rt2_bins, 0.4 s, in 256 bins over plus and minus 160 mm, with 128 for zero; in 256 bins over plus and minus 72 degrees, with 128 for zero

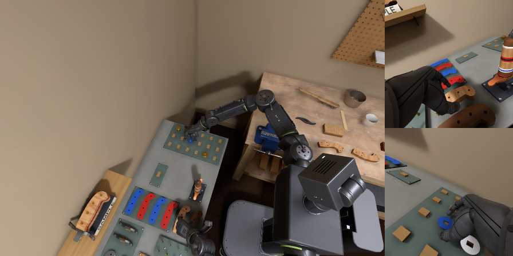R 573 -321 12, 2 42 -91, 100 1 3, 23, tips 12 15 104, 13 64 106, 5 37 63, -9 34 55, -18 33 50. L 475 122 83, 0 -40 -92, -99 12 -5, 24, tips 13 -14 104, 13 -64 106, 6 -36 62, -8 -34 55, -18 -33 50. Base. Camera 409 237 1122, 14 -50 -86, -97 -25 -1

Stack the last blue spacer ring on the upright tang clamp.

0 128 129 127 128 128 128 211 128 132 128 128 122 128 128 128 128 128 128 128 128 128 128 128 128 128 128 128 128 180 128 128 128 128 128 128 128 128 128 128 128 128 128 128 128 128 128 128
